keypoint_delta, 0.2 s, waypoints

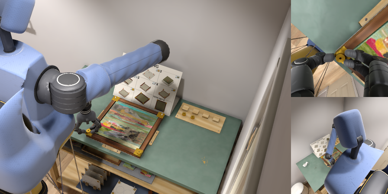R -269 1526 1255, 1 100 0, 95 -1 31, 25, tips 0 -24 158, 15 23 160, -15 23 160. Base. Camera 1571, 3 70 72, 100 -5 0

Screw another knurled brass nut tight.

R500500497520500483480500521t500500501i500501500m500501500 B500500500
